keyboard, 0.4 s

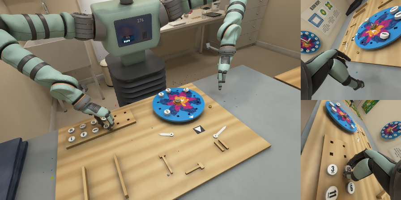R -220 444 424, 0 100 0, 96 0 -29, 18, tips 13 24 104, 17 54 105, 3 54 105. L 261 401 589, 0 100 0, 28 0 96, 48, tips 13 2 103, 12 -80 105, 5 -37 62. Base. Camera 480, -7 62 78, 99 10 0

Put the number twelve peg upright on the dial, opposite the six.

R> d3 r23 x16 thumb 0 -1 1 index 0 -1 0 middle 0 -1 0 L> x1
